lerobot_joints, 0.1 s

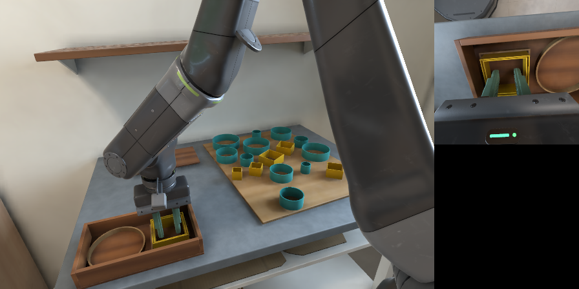R joints -51 37 95 0 48 50, 400 311 31, 0 -1 -100, -2 100 -1, 28. Torso joints 437. Base. Camera -43 304 437, 88 -23 -42, -28 -96 -5
{"j1.pos": -50.6, "j2.pos": 37.0, "j3.pos": 94.6, "j4.pos": -0.4, "j5.pos": 48.4, "j6.pos": 50.0, "grip.pos": 25, "t1.pos": 437.4, "forward.pos": 0.0, "left.pos": 0.0, "turn_left.pos": 0.0}

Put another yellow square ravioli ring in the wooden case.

{"j1.pos": -50.4, "j2.pos": 35.2, "j3.pos": 93.8, "j4.pos": -0.4, "j5.pos": 51.1, "j6.pos": 49.8, "grip.pos": 25, "t1.pos": 437.4, "forward.pos": 0.0, "left.pos": 0.0, "turn_left.pos": 0.0}
